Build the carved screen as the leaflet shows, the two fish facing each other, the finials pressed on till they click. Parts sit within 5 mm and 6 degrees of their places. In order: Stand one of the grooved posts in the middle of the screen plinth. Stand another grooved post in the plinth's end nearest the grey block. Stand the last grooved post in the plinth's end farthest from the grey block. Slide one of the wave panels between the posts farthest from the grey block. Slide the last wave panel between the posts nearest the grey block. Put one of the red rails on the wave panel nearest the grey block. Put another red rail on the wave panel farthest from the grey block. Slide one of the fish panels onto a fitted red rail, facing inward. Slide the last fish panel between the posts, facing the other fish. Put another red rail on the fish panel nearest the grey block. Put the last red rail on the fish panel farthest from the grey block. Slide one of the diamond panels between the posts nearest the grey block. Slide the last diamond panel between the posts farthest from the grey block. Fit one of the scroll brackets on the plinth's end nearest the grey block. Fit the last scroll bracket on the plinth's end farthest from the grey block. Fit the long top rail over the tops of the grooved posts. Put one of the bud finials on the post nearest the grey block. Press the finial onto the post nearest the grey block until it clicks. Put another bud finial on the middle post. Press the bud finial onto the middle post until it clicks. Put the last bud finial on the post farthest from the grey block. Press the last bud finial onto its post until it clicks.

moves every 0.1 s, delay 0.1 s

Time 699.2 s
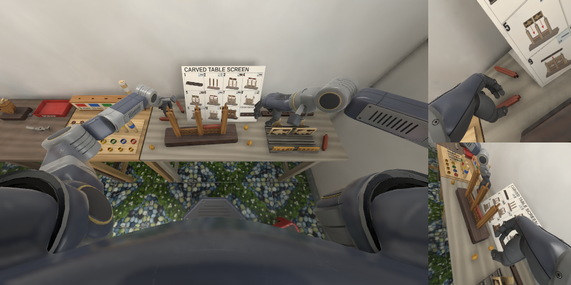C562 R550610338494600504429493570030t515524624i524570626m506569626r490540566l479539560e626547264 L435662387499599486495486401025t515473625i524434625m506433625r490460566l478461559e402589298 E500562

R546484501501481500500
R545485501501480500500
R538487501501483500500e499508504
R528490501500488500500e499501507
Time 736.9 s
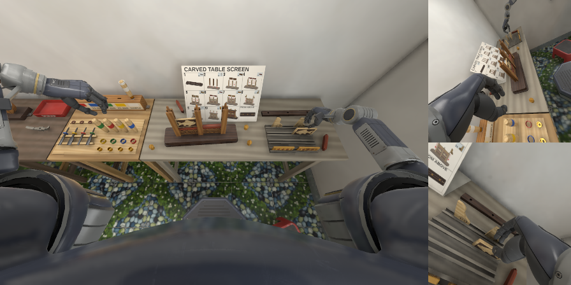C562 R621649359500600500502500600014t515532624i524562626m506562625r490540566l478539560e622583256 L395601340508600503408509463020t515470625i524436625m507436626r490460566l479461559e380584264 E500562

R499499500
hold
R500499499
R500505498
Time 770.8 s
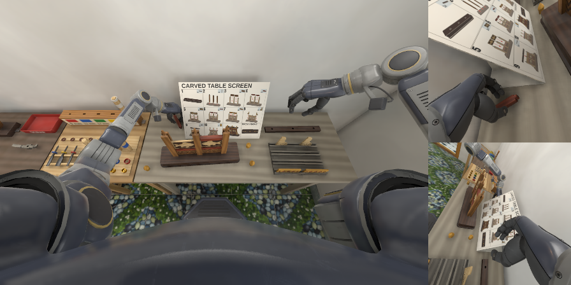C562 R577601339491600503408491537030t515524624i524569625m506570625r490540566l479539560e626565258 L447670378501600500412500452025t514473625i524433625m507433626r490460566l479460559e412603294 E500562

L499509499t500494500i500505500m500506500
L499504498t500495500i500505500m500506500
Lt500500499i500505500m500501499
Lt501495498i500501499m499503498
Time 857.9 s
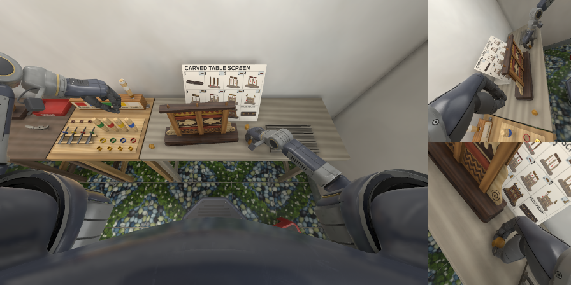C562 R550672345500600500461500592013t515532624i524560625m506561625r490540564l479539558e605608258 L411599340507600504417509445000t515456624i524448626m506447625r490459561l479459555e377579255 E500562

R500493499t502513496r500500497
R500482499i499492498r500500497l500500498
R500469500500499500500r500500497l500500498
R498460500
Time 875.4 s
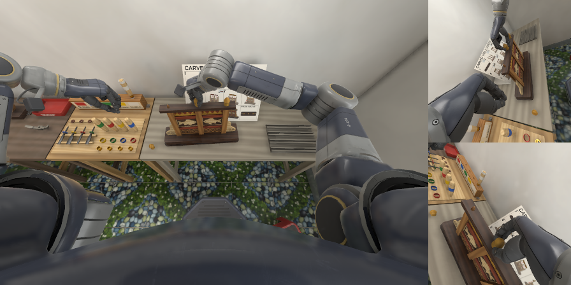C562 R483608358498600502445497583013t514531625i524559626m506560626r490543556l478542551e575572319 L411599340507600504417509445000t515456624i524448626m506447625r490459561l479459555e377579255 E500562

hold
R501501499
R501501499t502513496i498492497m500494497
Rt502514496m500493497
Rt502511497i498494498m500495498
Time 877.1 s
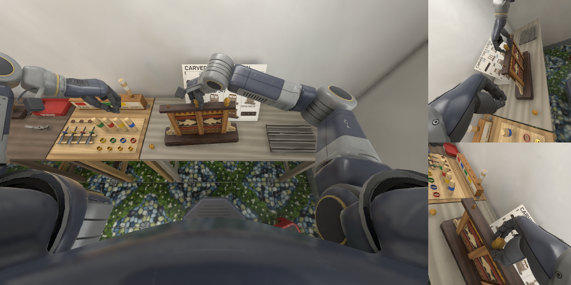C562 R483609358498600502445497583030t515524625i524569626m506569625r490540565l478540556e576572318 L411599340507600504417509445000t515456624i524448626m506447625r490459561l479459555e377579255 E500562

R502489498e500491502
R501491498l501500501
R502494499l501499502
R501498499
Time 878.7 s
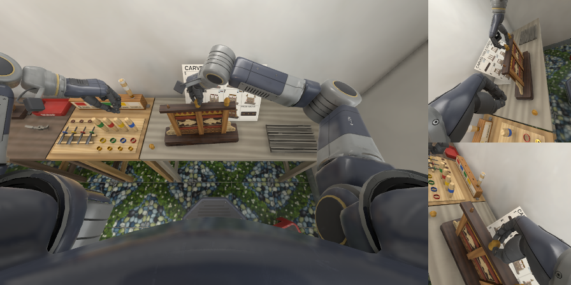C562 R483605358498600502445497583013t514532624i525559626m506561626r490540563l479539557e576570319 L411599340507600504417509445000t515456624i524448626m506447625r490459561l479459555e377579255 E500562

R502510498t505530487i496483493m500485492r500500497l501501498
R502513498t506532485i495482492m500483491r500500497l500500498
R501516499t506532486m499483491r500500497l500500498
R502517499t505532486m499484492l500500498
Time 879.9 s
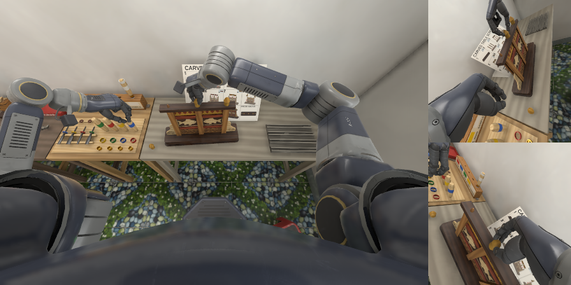C562 R483606358498600502445497583014t512532624i524560626m506562626r490541557l478542551e575571319 L412617340505600503427506431007t515463624i524443626m506440625r490459562l478460556e381588250 E500562

R502499498t500497500i499504500m500504500 L506549497499486501500r500500502e516525484
R503487498t500496500i499504500m500504500 L506549498499486501500t500504500l500500501e518525486
R505474498500499500500t502492500i500510499m500508499r500500502l501499502 L506549499499486502500r500501501e519524488
R514472496500497500500t502495500i500507499m500505499r500501505l501498503 L506549499499485502500l500501501e520523490
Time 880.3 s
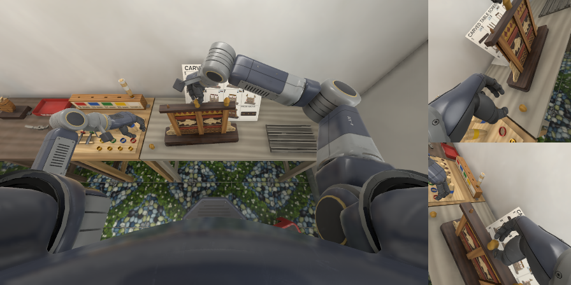C562 R484602358498600502445497583023t512527624i523564626m506566626r490540558l478540552e575569319 L415639339503600502444504418031t515476624i524431626m506430625r490459565l478460558e387599243 E500562

R525479494500494500500t502497500m500503500r500500504l501499505 L506548498499486502500
R538489492501491501500i500501500r500499503e537502484 L505539498499489502500
R549497490501488501500r500499503l500500503e547509475 L504527498499492501500l501500501
R554501488500487501500e548515468 L503514499
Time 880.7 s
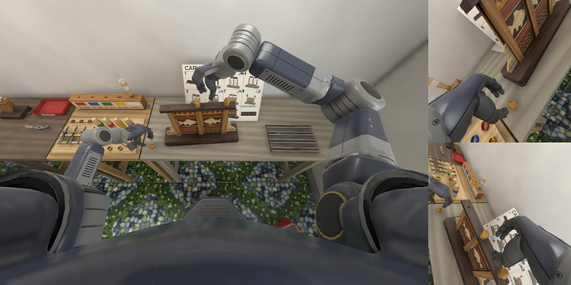C562 R496595355497600503436496577032t514523624i523571625m506571625r491540563l479539557e585567316 L416658339501600501460501408031t515476624i524431626m506430625r490460566l478461559e396608239 E500562

R555502488500487501500l500500502e543518464
R554503488500487501500r499501501e539517461
R554503488500486501500r499501501e534516460
R554502488501486500500e527515461
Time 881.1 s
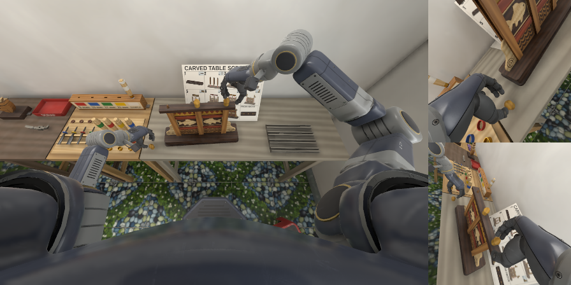C562 R523596350495600502421494561033t514523624i523571625m506571625r490540565l479539560e608575295 L416661339500600500462500408031t515476624i524431626m506430625r490460566l479461560e397610239 E500562

R555503489501486500500r500500501e521514463 L500499499
R555503489500486500500e518511465
R555503489500487500500
R554502489501487500500
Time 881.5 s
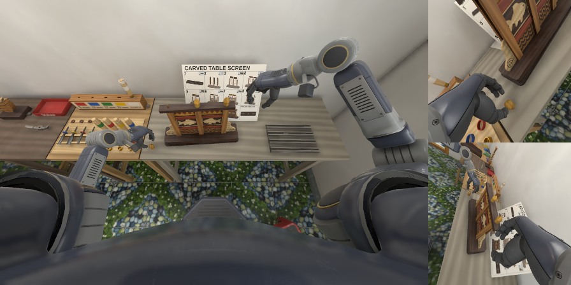C562 R543597346493600502411493546033t514523624i523571625m506571625r490540566l479539560e615580283 L416661339500600500462500408031t515476624i524431626m506430625r490460566l479461560e397610239 E500562

R554502489501486500500
R554503489500486500500e507500481
R552503489500487500500e507496485
R543502491500489500500e505496491
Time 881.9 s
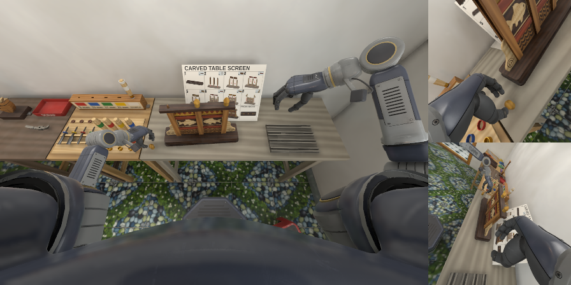C562 R567599341492600502404491527033t514523624i523571625m506571625r490540566l479539560e618583272 L416661339500600500462500408031t515476624i524431626m506430625r490460566l479461560e397610239 E500562

R531501493500492500500e503497496
R516500496e501497499
Re500498501
hold
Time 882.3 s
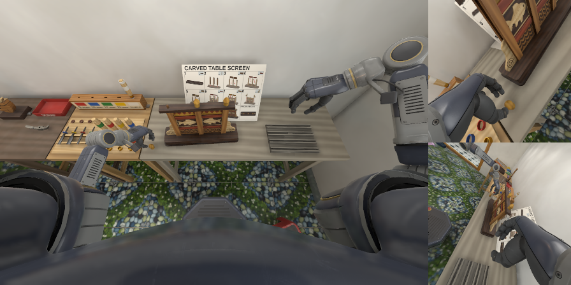C562 R578599339491600502402491518033t514523624i523571625m506571625r490540566l479539560e620582268 L416661339500600500462500408031t515476624i524431626m506430625r490460566l479461560e397610239 E500562

hold
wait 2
R499500499
hold
hold
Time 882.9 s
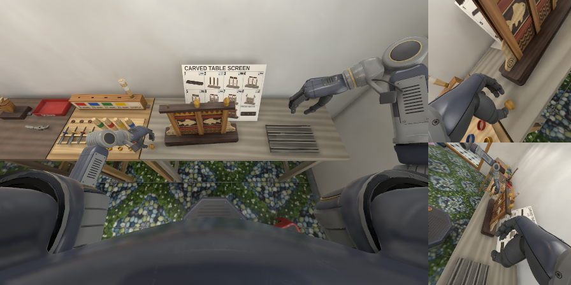C562 R578599339491600501402491518033t514523624i523571625m506571625r490540566l479539560e620582269 L416661339500600500462500408031t515476624i524431626m506430625r490460566l479461560e397610239 E500562

hold
L499510499500499500500
L499520498
L499522498
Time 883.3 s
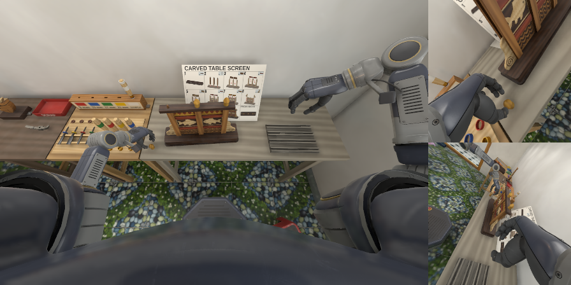C562 R578599339491600501402491518033t514523624i523571625m506571625r490540566l479539560e620582269 L416665339500600500463500407031t515476624i524431626m506430625r490460566l479461560e399611239 E500562

L499519499500500501500t500495500i500506500m500504500
L500515499i500507500m500505500
L501510499t500495500i500507499m500505500
Lt500495500i500507499m500505500
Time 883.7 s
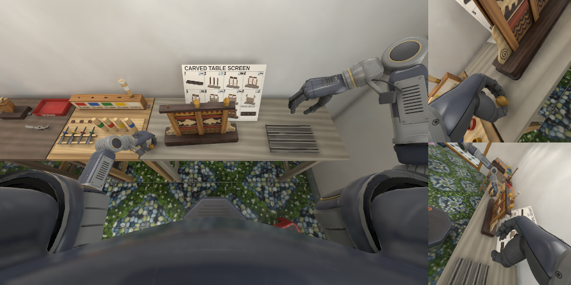C562 R578599339491600501402491518033t514523624i523571625m506571625r490540566l479539560e620582269 L416672339500600500463500407022t515472624i524436626m506434625r490460566l479461560e401613239 E500562

L499501499t500496500i500506500m500505500
Lt500501500i499500500m500505500
Lm500505500
Lt501495499i499504499m500501500
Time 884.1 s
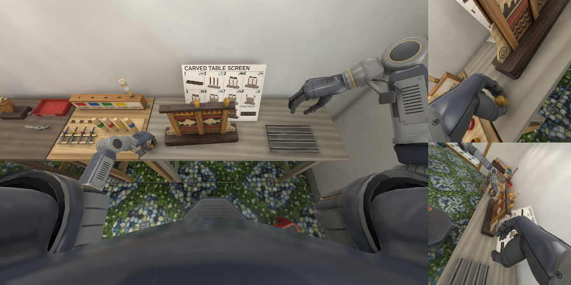C562 R578599339491600501402491518033t514523624i523571625m506571625r490540566l479539560e620582269 L416672339500600500463500407017t514471625i524439626m506439626r490460566l479461560e401613239 E500562

Lt501488497i500507498m500501498r500500498l500500498
Lt501488497r500500497
Lt501488497m500503498r500500497l501500497
L500493499t502488497i498506498m500505498r500500497
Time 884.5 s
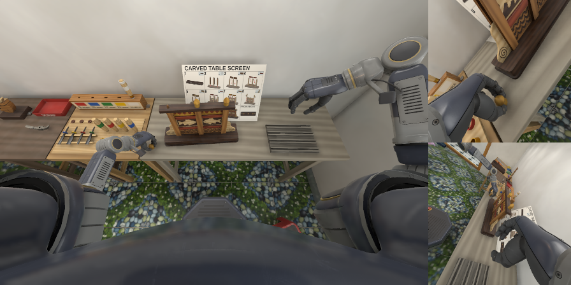C562 R578599339491600501402491518033t514523624i523571625m506571625r490540566l479539560e620582269 L416672339499600500463500407015t514469624i525441625m506439625r490460563l479461557e401613239 E500562

L500482499500499500500i498507498r500500497l501499498
L501469500500498500500r500500497l500500498
L503460500500497500500r500500497l500500498
L504453501500495500500t503488497l500500498e488491504
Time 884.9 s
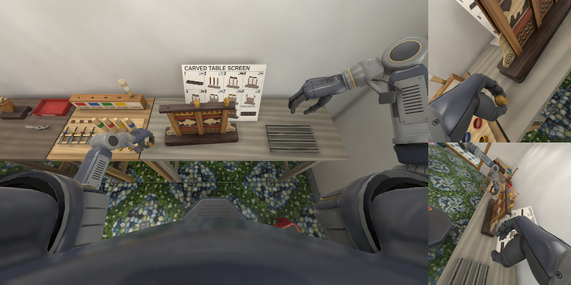C562 R578599339491600501402491518033t514523624i523571625m506571625r490540566l479539560e620582269 L416660339499600500465500406014t514469624i524441626m506439625r490460560l479460555e399611238 E500562

L504450502500494500500t503487497r500499497l500499498e486489507
L506449502500494500500i499508498l500499498e486488511
L506449502500494500500t502486496m499505498l500499498e486487514
L506448501500494499500i498509497m499506498r500499499e484485517
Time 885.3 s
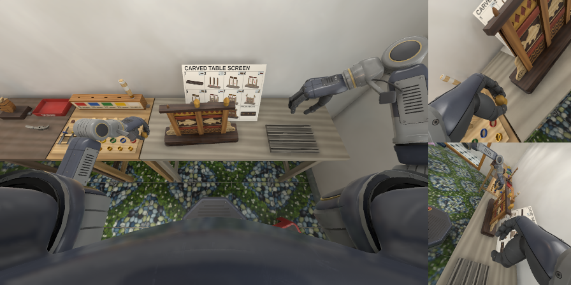C562 R578599339491600501402491518033t514523624i523571625m506571625r490540566l479539560e620582269 L419638340499600500474500403014t515469625i525441626m506439625r490459557l478459552e393606242 E500562

L505448501500494499500t502485495l500499499
L506449502500494500500r500499499
L507451503500494500500i498509497r500499499
L511455504500494500500t503485496e485475530
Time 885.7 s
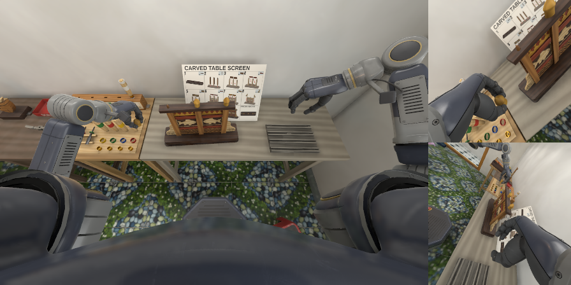C562 R578599339491600501402491518033t514523624i523571625m506571625r490540566l479539560e620582269 L421618341499600500482500402014t514469624i524441626m506439625r490458556l478458551e387600249 E500562

L515459506500494500500e487473533
L519466508500494500500e492476536
L523473510500493499500e497479538
L528480512500493499500
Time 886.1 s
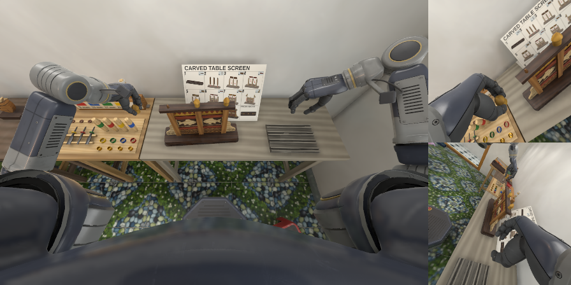C562 R578599339491600501402491518033t514523624i523571625m506571625r490540566l479539560e620582269 L430600345500600500493500400014t514469624i524441626m506439625r490458556l478458551e382587267 E500562

L531487514500494500500
L535497515500494500500
L539506517500494500500
L535512515500494500500e519496534
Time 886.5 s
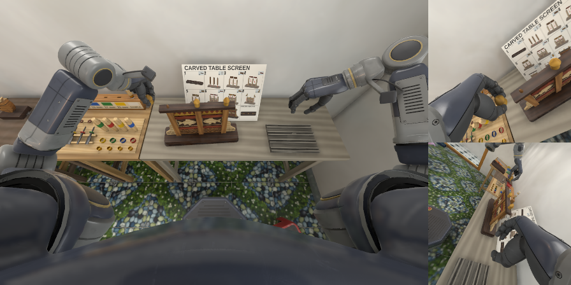C562 R578599339491600501402491518033t514523624i523571625m506571625r490540566l479539560e620582269 L445598352500600500502500400014t514469625i524441626m506439625r490458556l478458551e388582285 E500562

L525516510500496500500
L514514505501498500500
L505507501
hold
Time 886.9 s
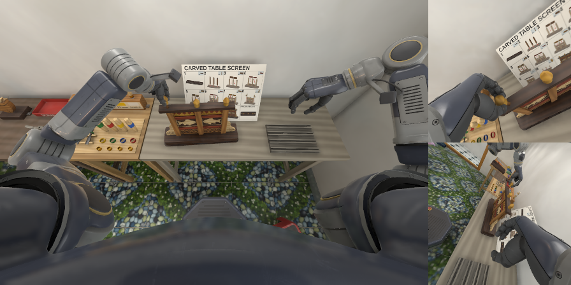C562 R578599338491600501402491518033t514523624i523571625m506571625r490540566l479539560e620582268 L452604355500600500507500400014t514469625i524441626m506439625r490458556l478458551e392583291 E500562

hold
hold
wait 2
L499499499i498510496
L498499499
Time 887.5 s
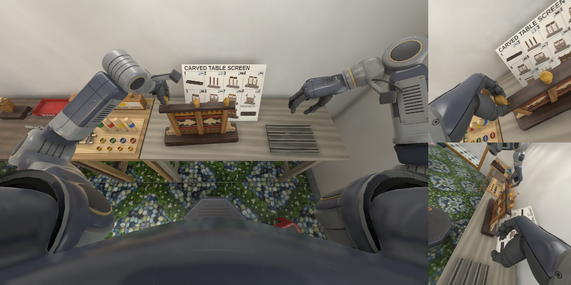C562 R578599339491600501402491518033t514523624i523571625m506571625r490540566l479539560e620582268 L452604356500600500506500400014t514469625i524441626m506439625r490458556l478458551e392583291 E500562

L498499499500499500500
L499500499
L500500499500500500500
hold
L500501499
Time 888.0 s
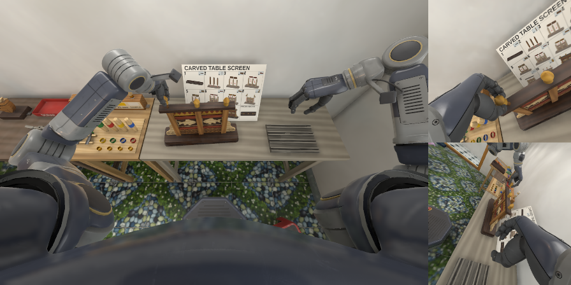C562 R578599339491600501402491518033t514523624i523571625m506571625r490540566l479539560e620582268 L452604356500600500507500400014t514469625i524441625m506439625r490458556l478458551e392583291 E500562

L500503499501500499500
L501504499
L501504498500500499500
L500505499
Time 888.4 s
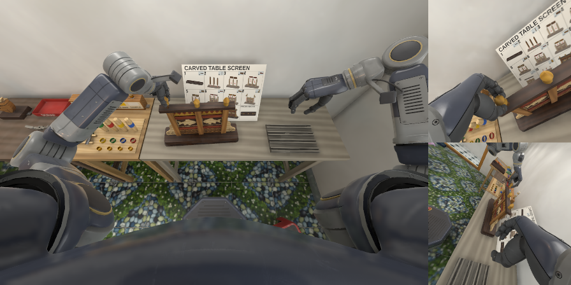C562 R578599339491600501402491518033t514523624i523571625m506571625r490540566l479539560e620582268 L452605356501600501507501400014t514469625i524441625m506439625r490458556l478458551e392585290 E500562

L499506499
L499507499
L500507499
L500507499
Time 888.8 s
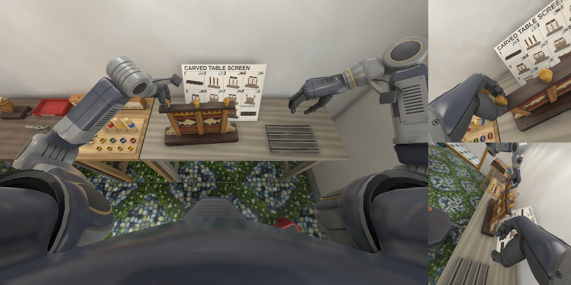C562 R578599339491600501402491518033t514523624i523571625m506571625r490540566l479539560e620582268 L452608356501600501507500400014t514469625i524441625m506439625r490458556l478458551e392587289 E500562

L499505499
L499503499
Lt504485495m501505498
hold
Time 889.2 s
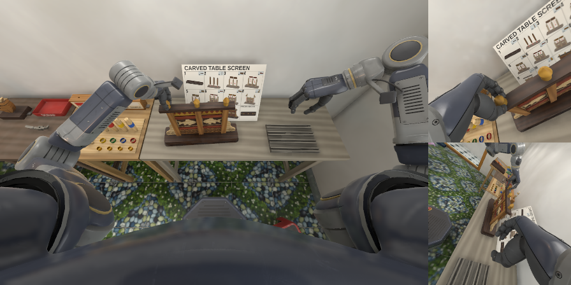C562 R578599339491600501402491518033t514523624i523571625m506571625r490540566l479539560e620582269 L452610356501600501507501400013t514469625i524442625m506439625r490458556l478458551e392588288 E500562

hold
Lt501492498i499505498m499502499
L500501498t499500500i500499500m499500500
Lt499501500i500498500m499498500
Lt500502500i500497500m500497500
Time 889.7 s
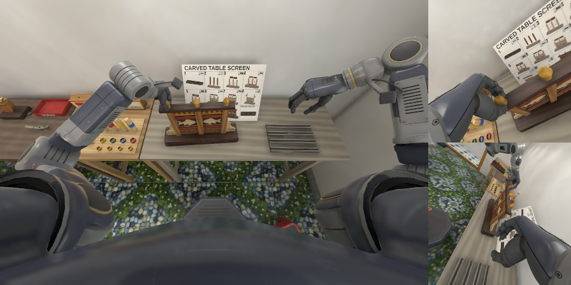C562 R578599339491600501402491518033t514523624i523571625m506571625r490540566l479539560e620582269 L452610356501600501507501400016t515470625i524441625m506439625r490458556l478458551e392588288 E500562

Lt500503500i500497500m500496500
Lt500506500i500492500m500494500r500501502l500501501
Lt500504500r500503503l500500503
Lr500502506l500501503
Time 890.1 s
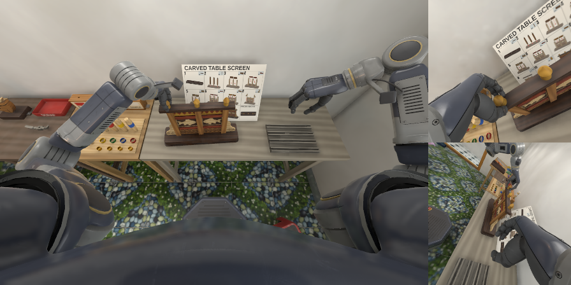C562 R578599339491600501402491518033t514523624i523571625m506571625r490540566l479539560e620582268 L452610356501600500507500400024t515474625i524436625m506434625r490458556l478458551e392588288 E500562

Lr500501504l501502506
Lr500500503
L499496499r500500502l500500503
L499490499r500500502l500500502
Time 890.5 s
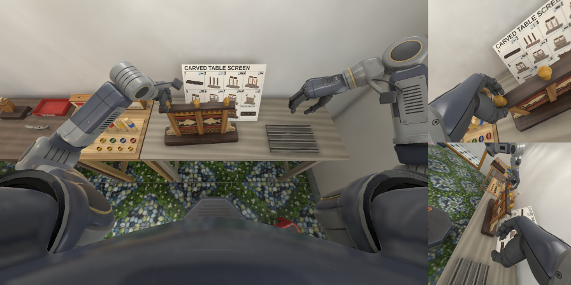C562 R578599339491600501402491518033t514523624i523571625m506571625r490540566l479539560e620582268 L452610356501600500507500400029t515476625i524432625m506431625r490460562l478461558e392588288 E500562

L500488498r500500502e497491504
L500489498r500500502
L499493499r500500502
L499497499
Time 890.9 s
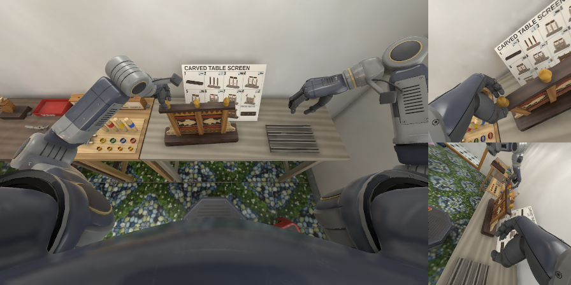C562 R578599339491600501402491518033t514523624i523571625m506571625r490540566l479539560e620582268 L452606355501600501507501400030t514476625i524432625m506431625r490460565l478461559e391585289 E500562

hold
Lt501495500i500504500m500503501
Lt501494500m500504501
Lt500494500i500505500m500505500
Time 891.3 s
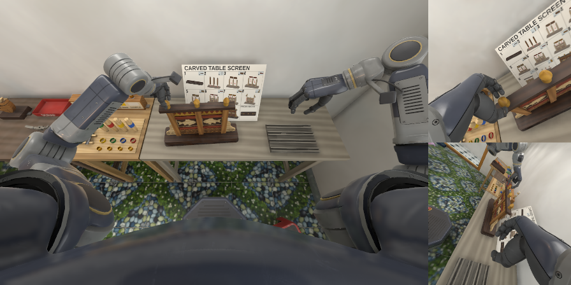C562 R578599339491600501402491518033t514523624i523571625m506571625r490540566l479539560e620582268 L452606355501600501507500400025t515473625i524434625m506433625r490460566l478461559e392585290 E500562

Lt500495500i500505500m500506500
Lt500496500i500505500m500505500
Lt500500499i500505500m501500500
Lt500492498i499503499m500504498
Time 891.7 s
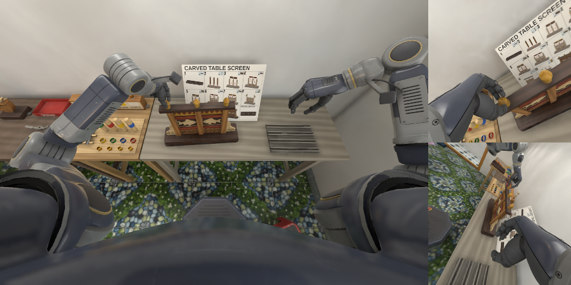C562 R578599339491600501402491518033t514523624i523571625m506571625r490540566l479539560e620582268 L452606355501600501507501400017t515470625i524439626m506437626r490460566l478461559e391585290 E500562

Lt502479493i498507497m500510495r500499498l501500498
Lt503474491i498509496m499512495r500500497
Lt503476491i498510496r500500497l501500497
Lm499513494r500500497
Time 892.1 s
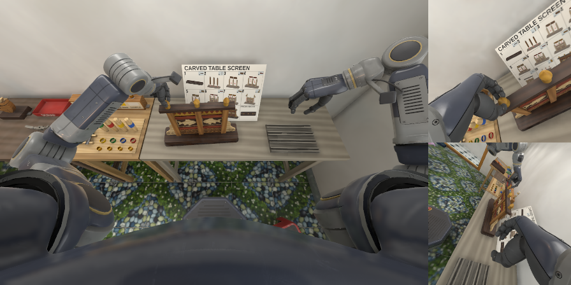C562 R578599339491600501402491518033t514523624i523571625m506571625r490540566l479539560e620582268 L452606355501600501507501400013t515467624i524440625m506437626r490460563l479461557e391585290 E500562

L499504499m500514494r500500497l500500498
L499507499t502478492r500500497l500500498
L499510499t502477491i498511496m500515493r500500497l500499498
L499512499t503474489i498512496m500516492l500499498
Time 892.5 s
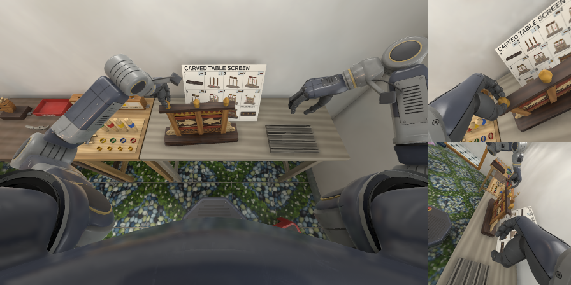C562 R578599339491600502402491518033t514523624i523571625m506571625r490540566l479539560e619582269 L452606356501600502507502400013t515467624i523440625m506437626r491460559l479460554e391585290 E500562

L499515499499500500500t503470486i498514495r500499498l500499498
L499517499t504468485i497515494m499517492l500499498
L499517499r499499498
L499517499t504469486r499499499l500499499
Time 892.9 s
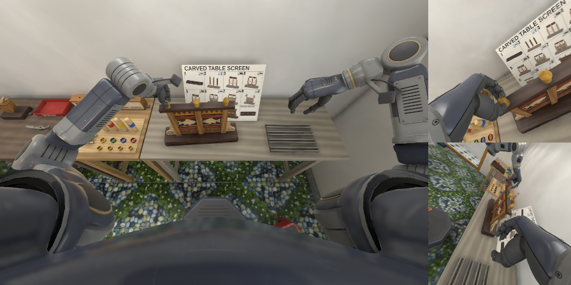C562 R578599339491600502402491518033t514523624i523571625m506571625r490540566l479539560e619582270 L452607357501600503507503400012t514466623i523440624m505437625r490459557l478459552e391586290 E500562

hold
Lr500498499
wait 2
L499510499
L500504499t503476491i499511496m501513495
L500503500t501492498i500504499m500505499
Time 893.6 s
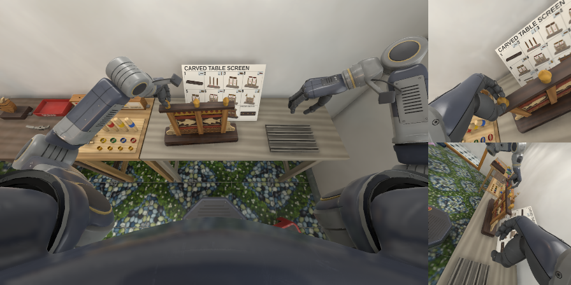C562 R578599339491600502402491518033t514523624i523571625m506571625r490540566l479539560e619582270 L452606357501600502507502400012t514466623i523440624m505437625r490457556l478458551e392586291 E500562

L499503499t500501500i500499500m500499500
Lt500502500i499498500m499498500
L500503497t500502500i499496500m500496500
Lt500503500i500496500m500496500
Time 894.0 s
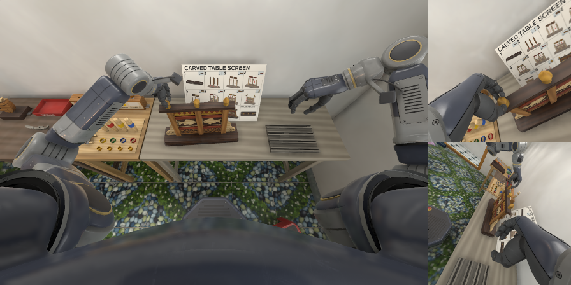C562 R578599339491600501402491518033t514523624i523571625m506571625r490540566l479539560e620582269 L453606356501600501507501400017t514469624i523439625m504436625r490457556l478458551e392586290 E500562

Lt500508500i500492501m501493500r500502503l501502502
R499500499 Lt501508500i501492501m501495500r500502506l500501503
Lt501505500i501496500m501499499r500502506l500502506
Lm501501500r500500502
